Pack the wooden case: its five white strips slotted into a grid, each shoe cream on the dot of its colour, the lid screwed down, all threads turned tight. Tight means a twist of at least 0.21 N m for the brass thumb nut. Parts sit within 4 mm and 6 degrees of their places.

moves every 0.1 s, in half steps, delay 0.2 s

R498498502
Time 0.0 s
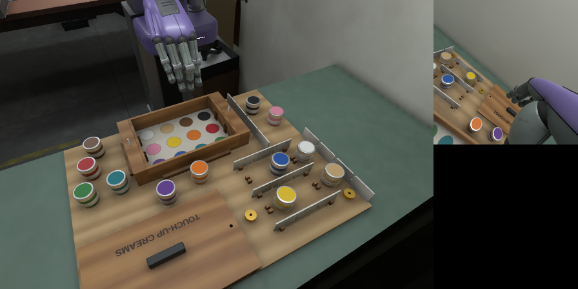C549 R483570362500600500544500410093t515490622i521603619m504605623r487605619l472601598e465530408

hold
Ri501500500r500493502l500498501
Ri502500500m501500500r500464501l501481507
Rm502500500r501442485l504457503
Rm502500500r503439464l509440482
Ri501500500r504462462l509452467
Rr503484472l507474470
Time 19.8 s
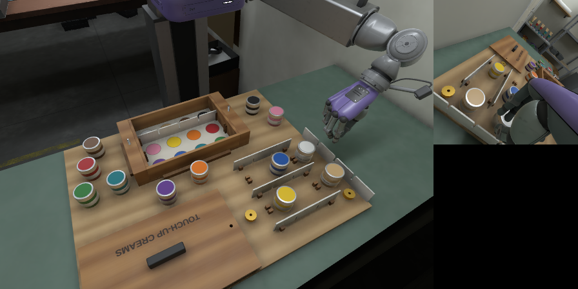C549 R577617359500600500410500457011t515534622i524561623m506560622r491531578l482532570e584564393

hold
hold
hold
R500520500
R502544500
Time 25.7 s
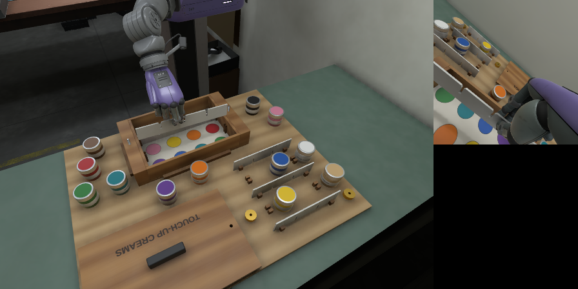C549 R473614370499600499545499410000t514540622i523555621m507554623r492529565l483531557e461561419

R500516502
R500516502
R502512502
R504510501
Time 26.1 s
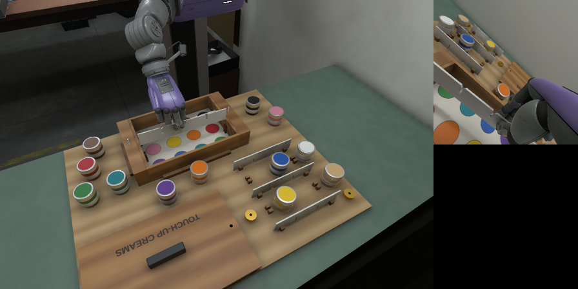C549 R474618371499600497547498412000t514540622i523555621m507554623r492529565l483531557e461564420

R502510502
R500512502502500498500
R498510500501500496500
R498508498503500495500
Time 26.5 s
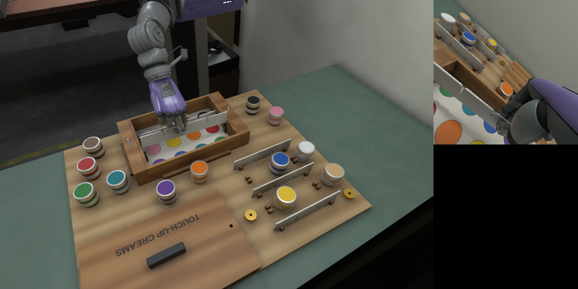C549 R474620371499600497547498412000t514540622i523555621m507554623r492529565l483531557e461566419

R498506498503500495500
R498506500501500496500
hold
hold
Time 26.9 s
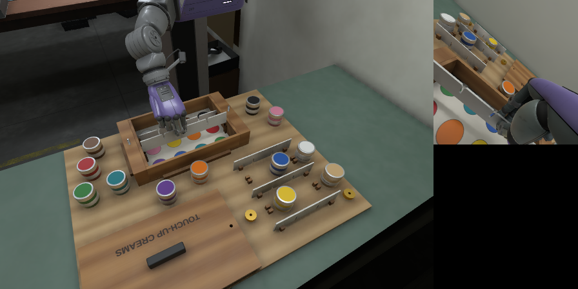C549 R474623371503600499547498412000t514540622i523555621m507554622r492529565l483531557e460568418

hold
R500502500500500502500
R500506500499500506500
R500512502
R500518502
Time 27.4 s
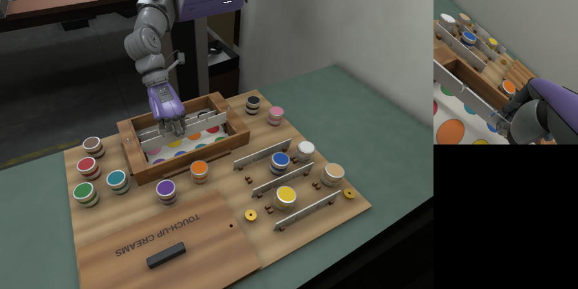C549 R474623370502600499547498411000t514540622i523555621m507554623r492529565l483531557e460569418

R500520500
R500516500
R498508502
hold
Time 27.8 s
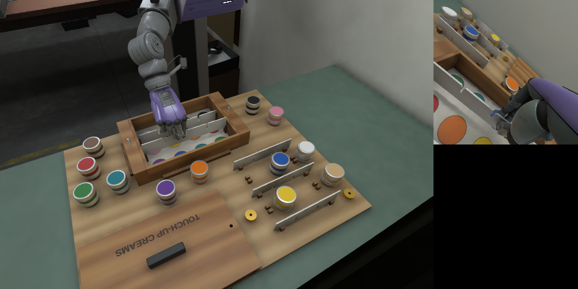C549 R474627371501600499547498412000t514540622i523555621m507554622r492529565l483531557e461572418

R500500500
hold
R500500500t501510497i500496499m499495498r500501498
R498510500502500498500t502516494i499493498m499492497
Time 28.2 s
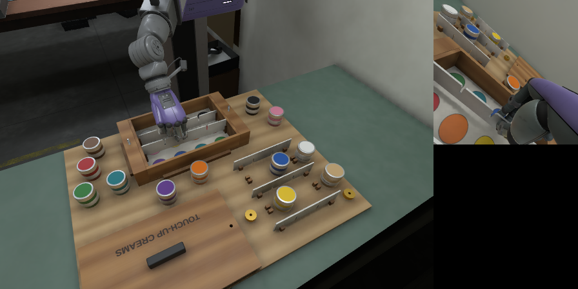C549 R474628371501600499547498412000t514540622i523555621m507554622r492529565l483531557e461572418

R498520500503500495500t503519492i498492497m499490495
R498520500m499489495
R500516500502500498500t502514494i499494498m499492496l501500500
R500510500t500505498i500498499m499497499r500500499l501500500
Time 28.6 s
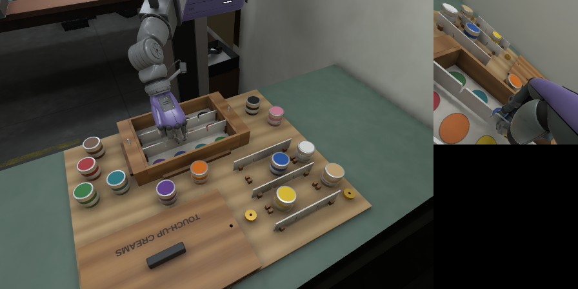C549 R474631371503600500547499411000t515541622i523554621m507554623r492529565l483531557e460575417

Rt500499500i501500500m499501500r500500501l500500501
Ri500501500r500500501l500500501
Rt500499500m500501500r499500500
Ri500501501m500501500r500500499
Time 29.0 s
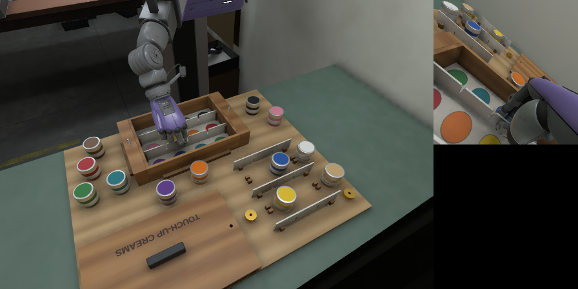C549 R474633371503600500547499411001t515539622i524555621m507555623r493529566l483531557e460576417

Rt500497500i500503501m500504500
Rt500494499i500505501m500506499r500500503l500500503
Rt500496500m500505500r499501505l500499505
Rm499503500r499501506l499501509
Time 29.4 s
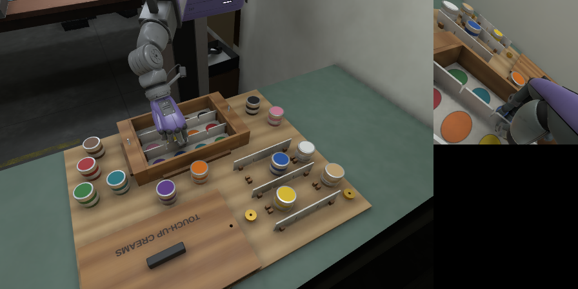C549 R474633370503600500547499411007t515536622i524559622m507558623r493529566l483531558e459576417

Rr499501505l499501506
Rr499502504l500501504
Rr500501503l500501502
Rr500501503l500501502
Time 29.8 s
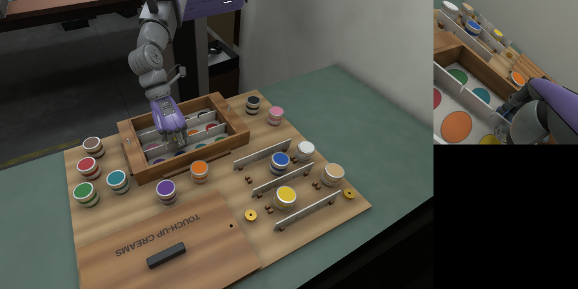C549 R474633370503600500547499411012t515534622i524561623m506561623r491531574l482531565e459576417

R500482502l500501502
R500460502r500500502l500501504
R512434499r500500502
R528420496
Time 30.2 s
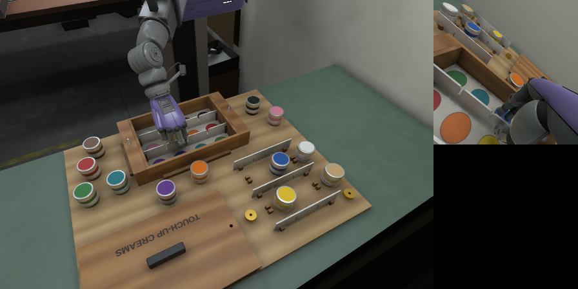C549 R474629371503600500547499411012t515534622i524561623m506561623r491531577l482532568e460573417

R557436491500500502500
R587468486500502502500
R603490485
R605498484
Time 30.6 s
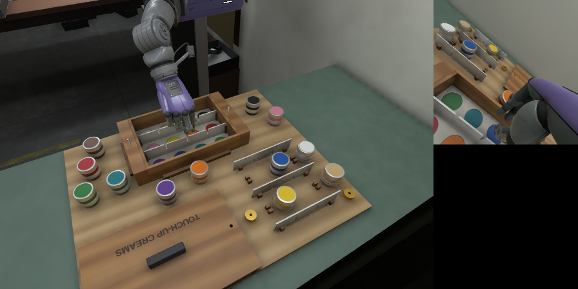C549 R485617369502600501546500411012t515534622i524561623m506561623r491531578l482533570e470563416

R605500484498502500500
R603502485
R603502485500502500500
R601502485500502500500
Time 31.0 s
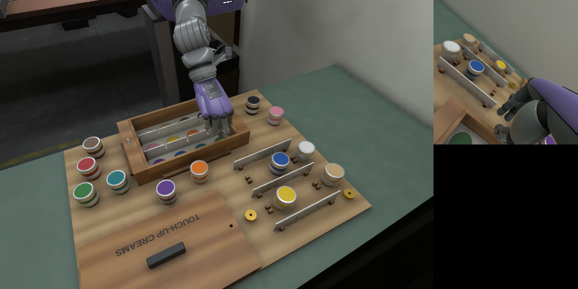C549 R508617365501600500545500411012t515534622i524561623m506561623r491532578l482533570e489563412

R595510486
R586524489
R557536491498502500500
R526540496
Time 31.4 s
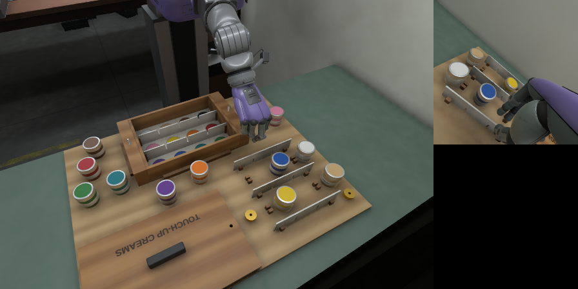C549 R529620361500600501544500410012t515534622i524561623m506561623r491532578l482533570e507565408

R506524501500500498500
R500508502
hold
hold
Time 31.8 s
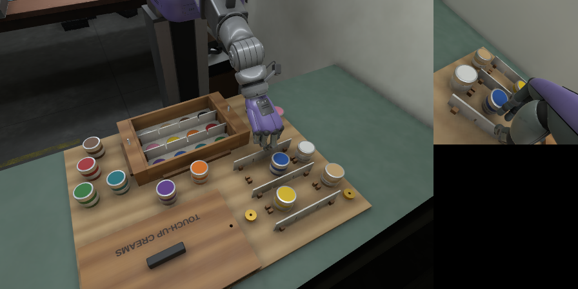C549 R533626361500600500543500410012t515534622i524561623m506561623r491532578l482533570e510570408

hold
hold
R496498501
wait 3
R498516500
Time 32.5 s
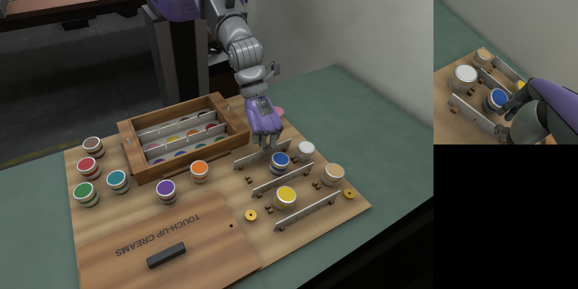C549 R532626361500600500543500410012t515534622i524561623m506561623r491532578l482533570e510570408

R498532500
R498538500
R498534502t500503500i500498500m500498500
R500518502t500506500i500495499m500495500
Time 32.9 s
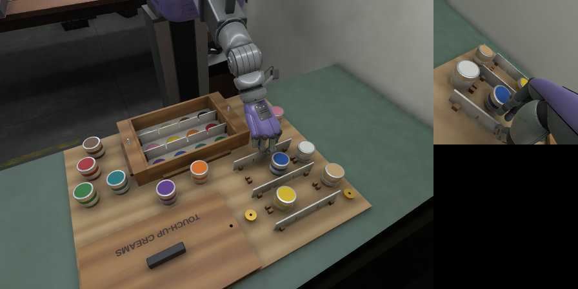C549 R532631361500600500543500410012t515534622i524561623m506561623r491532578l482533570e510575407

R500506502i500495499
Rt500506500i500495499m500495500
R498498500t500505500i500495499m500495500
Rt500500499i500499500m500495500
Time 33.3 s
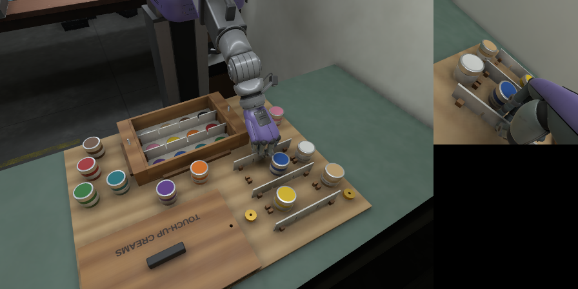C549 R533634361501600500543500410002t515539623i524556621m506556623r491532578l482533570e510577407

Rt501505498i499498500m500499499r500500499
Rt501510496i498497499m500498498r500499496l501499497
R498494500t501511496i499496499
R498474500m500496498r500499496l502499496
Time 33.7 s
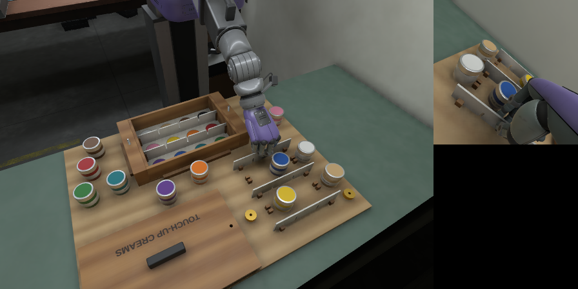C549 R532634361500600500543500410000t515540622i524555621m506555623r491531578l482533570e510577407

R498448502r500499496l502500496
R498420502r500499496l502500496
R493404504500496502500r500499496l501499496
R469420509500478502500r500499496l500499496
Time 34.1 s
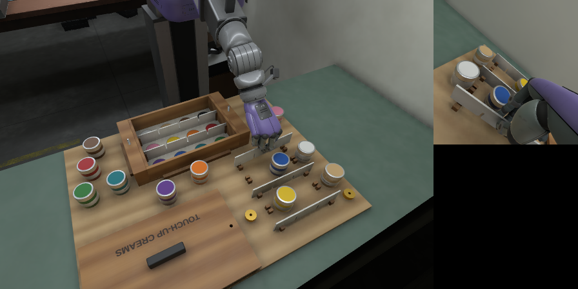C549 R532624361500600500543500410000t515541622i524554621m507555623r492530573l483532564e509569408

R447446518500458500500
R431474522500448498500m499495498r500499496l500500497
R427492523500444500500r500499496
R423500524500442500500
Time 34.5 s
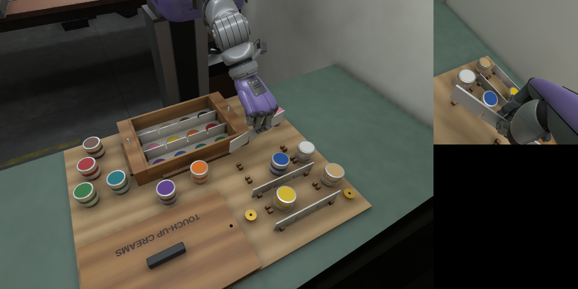C549 R523611364500600500565500424000t515541622i524554621m507555623r492529569l483531560e497558408

R423502524502442500500r500500497
R423502524502442500500
R426502525502442500500
R426502525502442500500
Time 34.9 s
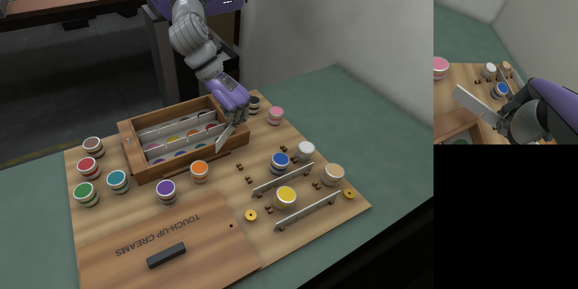C549 R507611369500600500591500458000t515541622i524554621m506555623r492528566l483531558e479558403

R425502523502444502500
R423502524500442502500
R424502526500442502500
R426502525502444502500
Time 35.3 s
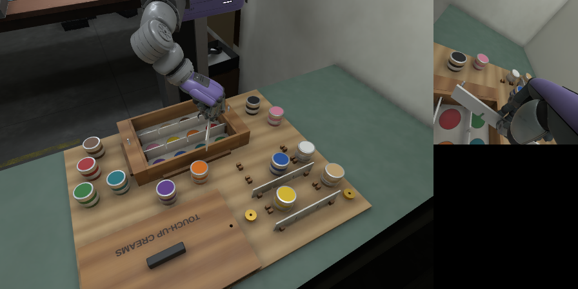C549 R491612375500600499600500499000t515541622i524554621m506555623r492528566l483531558e465559397

R429502522502446502500
R442502517502456502500
R462502513502470502500
R479500507502484502500
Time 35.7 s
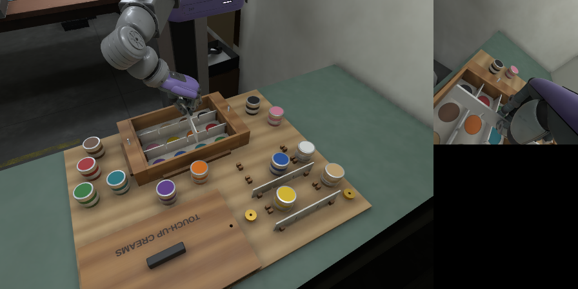C549 R477612379500600499593500536000t515541622i524554621m506555623r492528566l483531558e456559391

R493500504
hold
hold
hold
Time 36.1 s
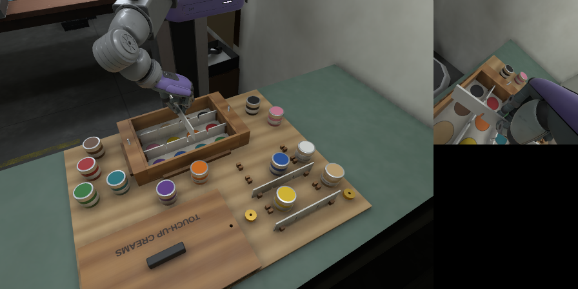C549 R475612380500600500590500543000t515541622i524554621m506555623r492528566l483531558e455559390

hold
R500500500
hold
R500500502
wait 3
R500508502498500498500
R500518502493502497500
